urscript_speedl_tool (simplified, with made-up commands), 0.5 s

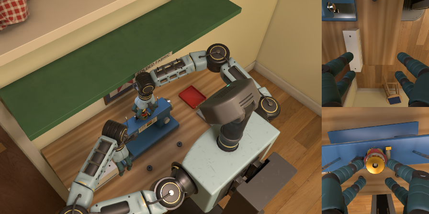R -73 1105 763, -6 100 5, 82 2 58, 36, tips 18 -26 131, 19 26 131, -19 25 131, -19 -25 131. L -166 1052 483, -6 100 -5, 65 0 -76, 72, tips 19 44 131, 19 -44 131, -19 -45 131, -19 44 131. Base. Camera 1349, 0 81 58, 100 0 0

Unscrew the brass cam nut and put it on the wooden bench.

right: speedl(in_tool([-0.001, 0.002, -0.003, 0.00, 0.00, -0.07]), a=5)
right: rq_move(201)
right: set_thumb([0.000, 0.013, 0.000])
right: set_index([0.000, -0.013, 0.000])
right: set_middle([0.000, -0.011, 0.000])
right: set_ring([0.000, 0.010, 0.000])
left: speedl(in_tool([0.000, 0.000, 0.000, 0.00, 0.00, 0.00]), a=5)
left: rq_move(90)
left: set_thumb([0.000, 0.000, 0.000])
left: set_index([0.000, 0.000, 0.000])
left: set_middle([0.000, 0.000, 0.000])
left: set_ring([0.000, 0.000, 0.000])
set_base([0.000, 0.000, 0.000])
